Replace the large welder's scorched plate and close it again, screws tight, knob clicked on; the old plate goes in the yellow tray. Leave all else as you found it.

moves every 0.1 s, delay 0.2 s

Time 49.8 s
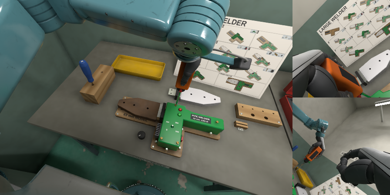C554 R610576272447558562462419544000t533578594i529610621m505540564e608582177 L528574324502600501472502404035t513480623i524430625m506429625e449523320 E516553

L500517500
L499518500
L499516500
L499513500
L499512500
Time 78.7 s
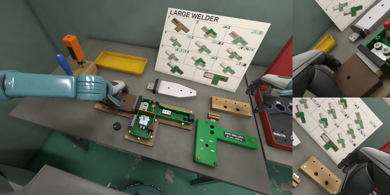C554 R590594316500600500528500596065t515507624i524586626m506587626e624517237 L471620334500600500473500404080t515502626i524407626m507407625e391561301 E516553

Li499526499
L500499500
L500495500
L500491500
L500486501
L500483500
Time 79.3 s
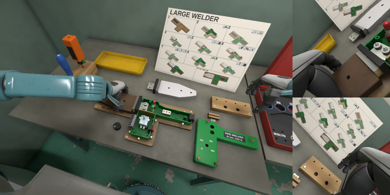C554 R590594315500600500528500596065t515507624i524586626m506587626e624517237 L471619334500600500473500404078t515500626i524407626m506407625e391561301 E516553

L500477500e499488503
L500475500e499487503
L500482500e501491502
L501492500
hold
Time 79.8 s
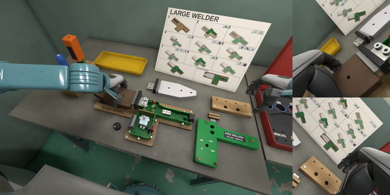C554 R590594315500600500528500596065t515507624i524586626m506587626e624517237 L471610334500600500473500404078t515500626i524407626m506407625e391556302 E516553

hold
hold
hold
L499487506
L498476514
L496472528
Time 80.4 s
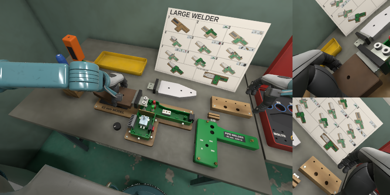C554 R590594315500600500528500596065t515507624i524586626m506587626e624517237 L471610334500600500473500404078t515500626i524407626m506407625e391555302 E516553

L494475538
L493478545
L493481548501500499500
L493484549e508492508
L492485549t501456496e511492510
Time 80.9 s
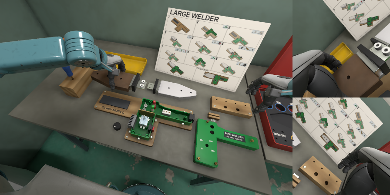C554 R590594315500600500528500596065t515507624i524586626m506587626e624517237 L468598353500600500473500404078t515500626i524407626m506407625e392550304 E516553

L492486549e514495511
L492487549e517497512
L493489550e521496514
L493491550e525498515
L493492549502500500500e527497515
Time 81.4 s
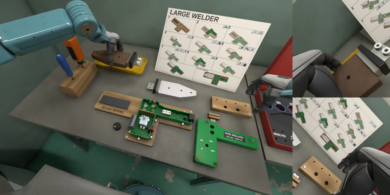C554 R590594316500600500528500596065t515507624i524586626m506587626e624517237 L464592380501600500473500404078t515500626i524407626m506407625e401548311 E516553

L493495545e529497514
L494502535e526500511
L497508524e521502508
L499506512501500500500
L500500503
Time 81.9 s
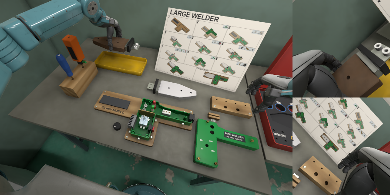C554 R590594315500600500528500596065t515507624i524586626m506587626e624517237 L460592403501600501473501404078t514500626i524407626m506407625e415548318 E516553

hold
hold
hold
hold
hold
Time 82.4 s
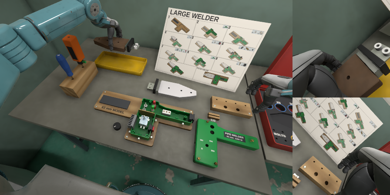C554 R590594315500600500528500596065t515507624i524586626m506587626e624517237 L460594405501600502472502404078t514500626i524407626m506407625e416548318 E516553

L501496499
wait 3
L500511500
L500526500
L500535499
L500534499500500499500
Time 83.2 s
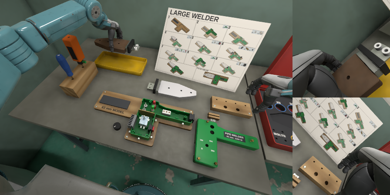C554 R590594315500600500528500596065t515507624i524586626m506587626e624517237 L460600405501600501472502404078t514500626i524407626m506407625e417551318 E516553

L500533499
L500530500
L500522500
L500515499
L501512499
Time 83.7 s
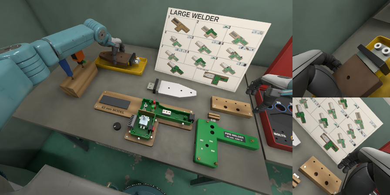C554 R590594315500600500528500596065t515507624i524586626m506587626e624517237 L460618405502600501472502404078t514500626i524407626m506407625e420559317 E516553

L500511499t503457497i498526499m500524497
L500505500
hold
hold
L500499500t502467499i498519500m499518498
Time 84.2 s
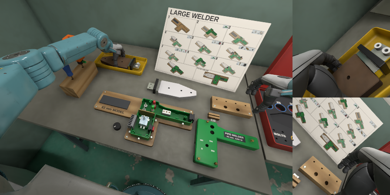C554 R590594315500600500528500596065t515507624i524586626m506587626e624517237 L460623405502600501472502404078t515500626i524407626m507407626e421562317 E516553

Lt500489501i499506501m500506500
Lt500501500i500499500m500499500
Lt500501500i500499500m500499500
L500497499t500502500i500499500m500499500
L500492499
L500484500i500501500e496488502
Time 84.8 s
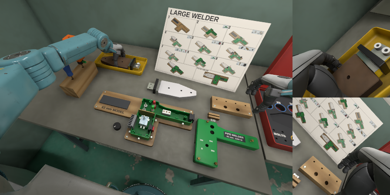C554 R590594315500600500528500596065t515507624i524586626m506587626e624517237 L460624405502600502473502404080t515500626i524405626m507406626e421562317 E516553

L500473500m500501499e493484502
L499471499t500501500
L500481499t500502499i500497500m500496499
Li500496500
Lm500496500
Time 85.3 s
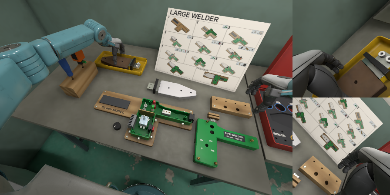C554 R590594315500600500528500596065t515507624i524586626m506587626e624517237 L460613405502600502472502404083t515503626i524405626m507406625e418556317 E516553

L500500500t500502499
hold
hold
hold
L500501501
hold
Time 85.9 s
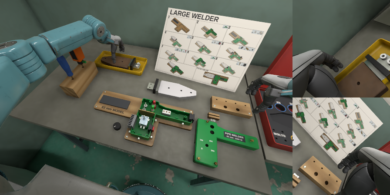C554 R590594315500600500528500596065t515507624i524586626m506587626e624517237 L460612405502600501472502404089t515505624i524401626m507401625e418556317 E516553

L500500500
hold
hold
L515498489t500505499i500495499m500495500
L531495478t500507499i500493499m500493500
L544493468
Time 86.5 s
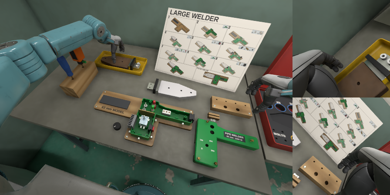C554 R590594315500600500528500596065t515507624i524586626m506587626e624517237 L461612404502600501473502404090t515505624i524401626m507401625e418556317 E516553

L552492463
L556493460e512498504
L556494460499500500500e519498506
L555495460e525500506
L556497460499500501500e531502506
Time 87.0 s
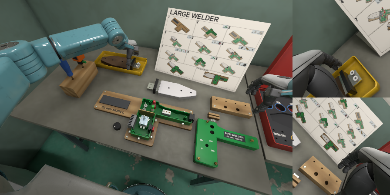C554 R590594316500600500528500596065t515507624i524586626m506587626e624517237 L487608386501600502472502404096t515512623i524394624m507394625e421556318 E516553

L556498460e536503505
L556501460e540505503
L554506461499500500500e543506500
L550512464e543509497
L536520474e532512495
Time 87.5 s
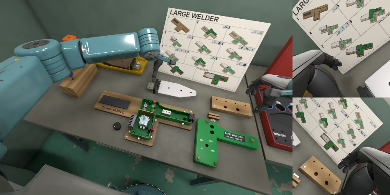C554 R590594316500600500528500596065t515507624i524586626m506587626e624517237 L517608364500600501473501404096t515512623i524394624m507394625e441558320 E516553

L519525485
L507517495
L502506499
hold
L500500500
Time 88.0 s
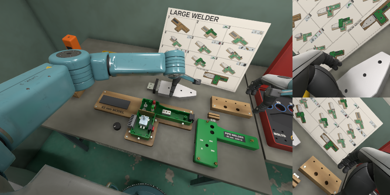C554 R590594315500600500528500596065t515507624i524586626m506587626e624517237 L530617354500600500473500404096t515512623i524394624m507394625e451563318 E516553

hold
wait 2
L500508500t500491501i500507501m500505500
L500516500
L500518500t500492501i500507501m500505500
L499514500t500494500i500505500m500505500
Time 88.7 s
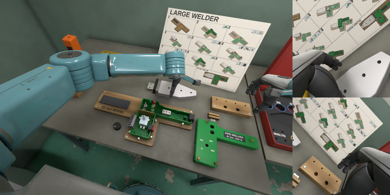C554 R590594315500600500528500596065t515507624i524586626m506587626e624517237 L530619354500600500473500404095t515507624i524399625m507397625e451565318 E516553

L499509500t500494500i500505500m500505500
L500505500t500499500i500504500m500505500
L500503501t500501500i500499500m500505500
Lm500505500
L500500500m500505500
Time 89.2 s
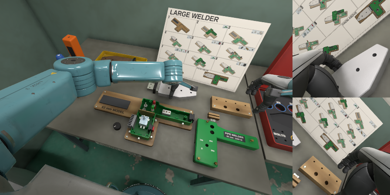C554 R590594315500600500528500596065t515507624i524586626m506587626e624517237 L530624354500600500473500404083t515502624i524405625m507404625e451567317 E516553

Lt500488501i500505500
Lt501469500i499514501m499512499
Lt502454494i499522500m499521497
Lt503450492i498524500m499524497
Lt503451491i498525499m500525496
hold
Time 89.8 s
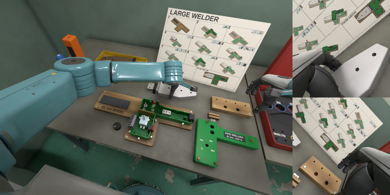C554 R590594315500600500528500596065t515507624i524586626m506587626e624517237 L530625354500600500473500404077t515499625i523407625m506407625e451567317 E516553

L500499501
L500494501
L500487501
L501477500500500500500
L501473499e500484505
L501479500
L500489500
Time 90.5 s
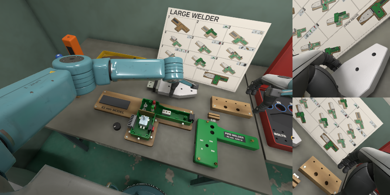C554 R590594315500600500528500596065t515507624i524586626m506587626e624517237 L530619354500600500473500404077t515499624i524407625m507407625e451564318 E516553

hold
hold
L489486496500511500500
L476474492500522500500
L468469490501529500500
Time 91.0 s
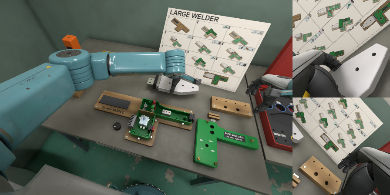C554 R590594315500600500528500596065t515507624i524586626m506587626e623517237 L530616354500600500471500404077t515499624i524407625m507406625e447562319 E516553

L467472489500534500500
L468476489500537500500e449482497
L469479489500537500500e455482494
L470481490499537500500e462486492
L472483491499537499500e471490492
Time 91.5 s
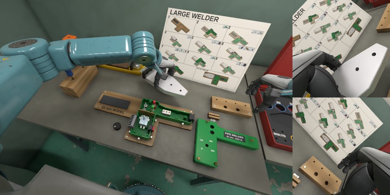C554 R590594315500600500528500596065t515507624i524586626m506587626e624517237 L513603349500600501422500437077t515499624i524407625m507407625e420553318 E516553

L474486491500537499500e478494493
L474488491500536500500e486498495
L475490491500536500500e492501497
L475492491499537500500e498501499
L476493492499537500500e502502500
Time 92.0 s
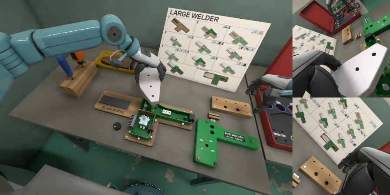C554 R590594315500600500528500596065t515507624i524586626m506587626e624517237 L498597344500600500400500499077t515499624i524407625m507407625e410551315 E516553

L477494492500537499500e506500502
L478496492500537500500e509499504
L478498492499537500500e512499505
L479500492499537500500e513500505
L480501492499537500500e514499505
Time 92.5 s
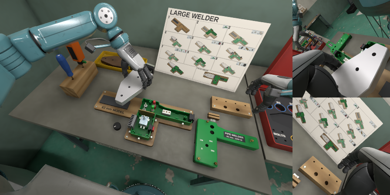C554 R590594315500600500528500596065t515507624i524586626m506587626e624517237 L486595340501600500422500563077t515499624i524407625m507406625e413552316 E516553

L481504492500537501500e514499505
L482506493500537501500e513500504
L483510494499536500500e513497504
L486514494499536500500e512490504
L489518495500534501500e513486505
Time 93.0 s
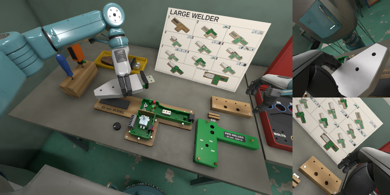C554 R590594315500600500528500596065t515507624i524586626m506587626e624517237 L475599336500600499480501598077t515499624i524407625m507407625e420552318 E516553

L492522497500529501500e514487505
L496524499500517500500e510493503
L498522499500507500500e506501501
L500512499e503504500
L500502500e501501500
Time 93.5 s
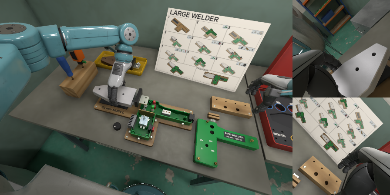C554 R590594315500600500528500596065t515507624i524586626m506587626e624517237 L471612334500600499528501596077t515499624i524407625m507407625e426548320 E516553

L500497500e499499500
Le499499500
hold
hold
L500499499
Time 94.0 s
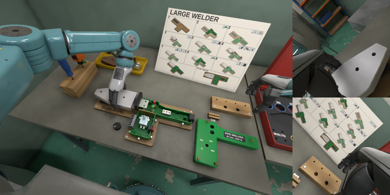C554 R590594315500600500528500596065t515507624i524586626m506587626e624517237 L471614334499600499528501596077t515499624i524407625m507407625e426549320 E516553

L500500498501499499500
L500501498
L500502499
L501504500
L500505500
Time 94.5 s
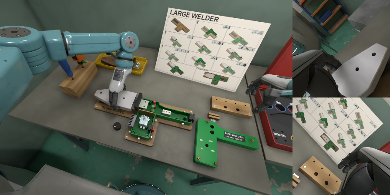C554 R590594316500600500528500596065t515507624i524586626m506587626e624517237 L471616334500600500527500596077t515499624i524407625m507407625e425550320 E516553

L500505500
L500504500
L500503500
L500503499
L500502499
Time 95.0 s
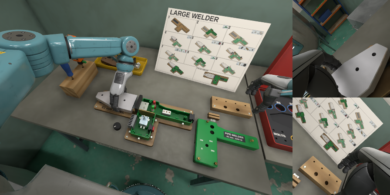C554 R590594315500600500528500596065t515507624i524586626m506587626e624517237 L471620334500600500528500596077t515499624i524407625m507406625e426552320 E516553

L500501500
Lt502452491i499525499m499525496
hold
hold
L500498500
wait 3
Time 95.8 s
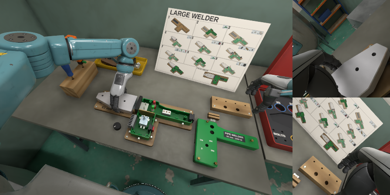C554 R590594316500600500528500596065t515507624i524586626m506587626e624517237 L471620334500600500528500596077t515499624i524407625m507406625e426553320 E516553

L500497500
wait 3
L500500500t501466497i499518500m499518498
Lt500490501i500505501m500505500
Lt500501500i500499500m500499500
Lt500501500i500499500m500499500
Lt500501500i500498500m500498500
Lt500501500i500498500m500498500
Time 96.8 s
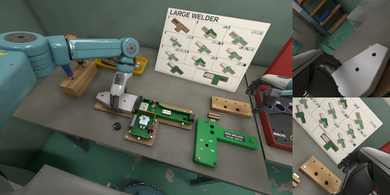C554 R590594316500600500528500596065t515507624i524586626m506587626e624517237 L471620334500600500528500596082t515502624i524405625m507405625e426553320 E516553

Lt500506500i500494500m500494500
Lt500507500m500494500
Lt501504500i500497500m500497500
hold
L500499499
L500493499
L500486500
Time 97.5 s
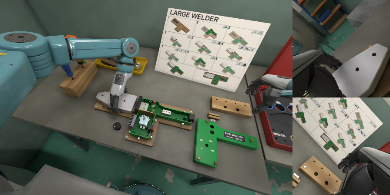C554 R590594316500600500528500596065t515507624i524586626m506587626e624517237 L471620334500600500528500596095t515508624i524398625m507399625e426553320 E516553

L500478500
L500475500
L500484500
hold
hold
